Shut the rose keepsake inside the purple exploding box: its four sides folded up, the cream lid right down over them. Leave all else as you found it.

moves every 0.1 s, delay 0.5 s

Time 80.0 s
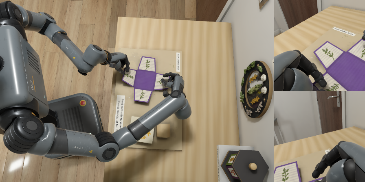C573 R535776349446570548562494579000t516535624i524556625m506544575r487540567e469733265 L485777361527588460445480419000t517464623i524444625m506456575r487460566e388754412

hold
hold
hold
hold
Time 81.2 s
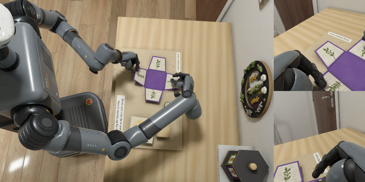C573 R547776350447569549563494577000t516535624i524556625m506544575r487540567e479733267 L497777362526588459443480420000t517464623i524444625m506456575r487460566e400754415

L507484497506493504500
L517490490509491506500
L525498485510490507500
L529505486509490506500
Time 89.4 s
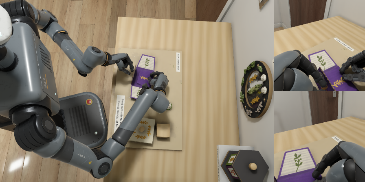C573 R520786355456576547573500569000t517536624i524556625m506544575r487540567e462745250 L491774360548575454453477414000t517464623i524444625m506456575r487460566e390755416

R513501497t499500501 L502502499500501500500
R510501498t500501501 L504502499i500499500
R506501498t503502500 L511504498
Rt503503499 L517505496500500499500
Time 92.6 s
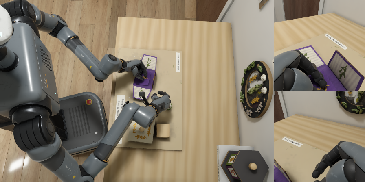C573 R525777327486582556599508513000t517536624i524556625m506544575r487540567e444747235 L508786357549574455452479415000t517464623i524444625m506456575r487460566e401756411

R474505497496517501500 L476489505i500501500
R479507501497514501500 L482491505500503501500
R485507503498509501500 L492491506501506501500e496492515
R492505502499505501500 L498488508503512501500
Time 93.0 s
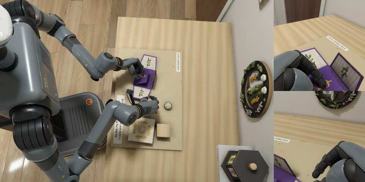C573 R513776322500584554599509487000t517536624i524556625m506544575r487540567e428753236 L503781358549574455452479415000t517464623i524442625m506456575r487460566e398756412

R497503501 L500484510505517501500
L502482511505520501500
L504482512505522501500
L509486512505522502500e512471531
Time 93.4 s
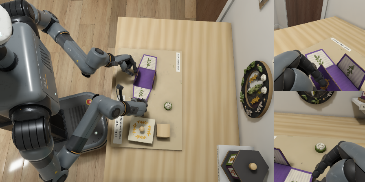C573 R504778321511586549593508464000t517536624i524556625m506544575r487540567e416756241 L494776360547575453450479416000t517464623i524443625m506456575r487460566e391755415

L515489513506522502500
L519492513506522502500
L520494511505521502500
R500500500 L522497509505521502500
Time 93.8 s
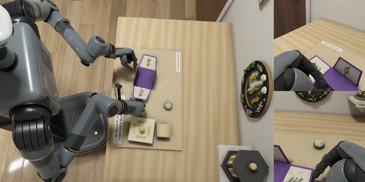C573 R502779321512587548592509462000t517536624i524556625m506544575r487540567e414757243 L494769364534578448430484430000t517464623i524443625m506456575r487460566e392748426

L523500506505522502500
L523503503505521501500
L523504502505521501500
L519503501504517501500
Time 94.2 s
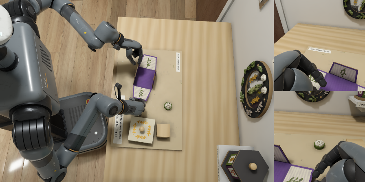C573 R502779321512587548592509462000t517536624i524556625m506544575r487540567e414757243 L500765369514584447412486455000t517464623i524443625m506456575r487460566e399736438

R500500500 L514502501503512501500
L507501500502507500500
hold
hold
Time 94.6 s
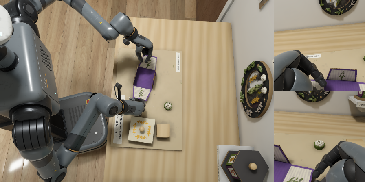C573 R502779321512587548592509462000t517536624i524556625m506544575r487540567e414757243 L509765371498587451403487481000t517464623i524443625m506456575r487460566e410726442

R498501499 L499511497
R497503498 L500523494
R498505499 L499532492
R499507500 L498534492
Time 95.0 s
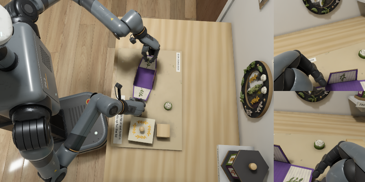C573 R503779321512587548592509462000t517536624i524556625m506544575r487540567e414757243 L515766372488589456401486500000t517464623i524443625m506456575r487460566e419723441

R500511500 L498531492
R500514500 L498524493
R500515500 L499517496500500500500
R500514500 L499512499e501502498
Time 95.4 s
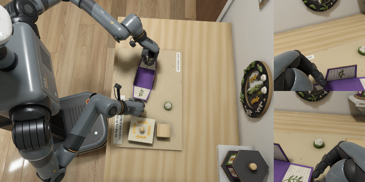C573 R502779321512587548592509462000t517536624i524556625m506544575r487540567e413757242 L515771371488589456401486500000t517464623i524443625m506456575r487460566e419725439

R501507504 L500507499
R501500508 L500503500
R502492508502500500500
R502486507503500500500e506501502
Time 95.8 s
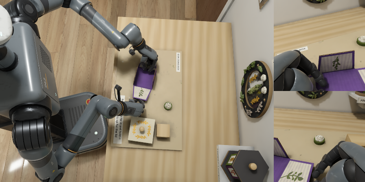C573 R502784321512587548592509462000t517536624i524556625m506544575r487540567e412756242 L514784367488589456401486500000t517464623i524443625m506456575r487460566e418731435

R503481510504500499500e508502504
R504478516505500499500e510505509
R505479522506500500500
R507482527506499499500i500501500
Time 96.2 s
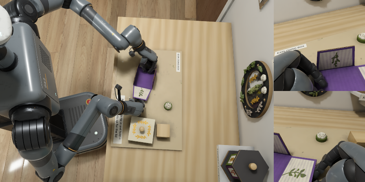C573 R502787323512587549592509462000t517536624i524556625m506544575r487540567e412757243 L514787367488589456401486500000t517464623i524444625m506456575r487460566e418732435

R507490529506499499500
R507497529507500499500 Lt500500501
R506503527507500500500
R506508522506500500500
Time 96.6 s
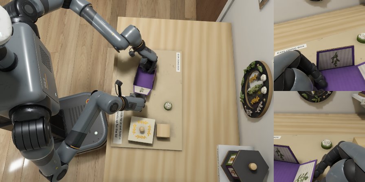C573 R503778329513583554592511462000t517536624i524556625m506544575r487540567e415758246 L514787367488589456401486500000t517464623i524444625m506456575r487460566e418732435

R505518514e501501504
R503526505501500499500e498499498
R502525498 Lt499501500
R501520494 L500502500
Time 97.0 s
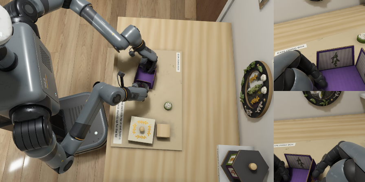C573 R506775340513578561592513464000t517536624i524557625m506544575r487540567e420761254 L514787367488589456401486500000t517464623i524444625m506456575r487460566e418732435

R502515496 L500498501
R503511500 L500493504
L502485519497500500500
L505482536494500501500
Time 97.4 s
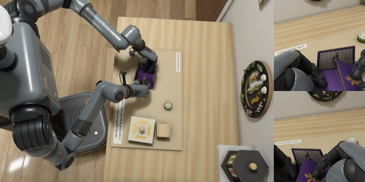C573 R508783346514574565593514465000t517536624i524557625m506544575r487540567e421762257 L514787367488589456401486500000t517464624i524443625m506456575r487460566e418732435

L509486546492501502500
Rt497501500 L511494548491501502500
L510504541491500501500
Rt496501500 L508512530491500501500
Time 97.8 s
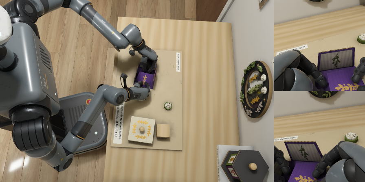C573 R509787345514574566593514465000t518535624i524557625m506544575r487540567e419762256 L514785368487589456401486500000t517464624i524443625m506456575r487460566e418731435

R500504500 L504518515493500501500
Rt495501499 L501519502495500501500
L499513493
Rt495500499 L498503490
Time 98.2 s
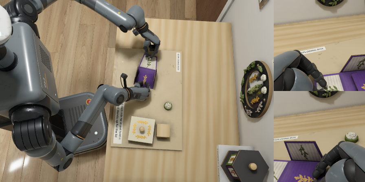C573 R509788345514574566593514465000t519536624i524557625m506544575r487540567e419762256 L517780387486583445401484502000t517464624i524443625m506456575r487460566e416723442

Rt495500500 L498493490500500500500
L498485491
Rt494499500 L498479489499501500500
L497477484
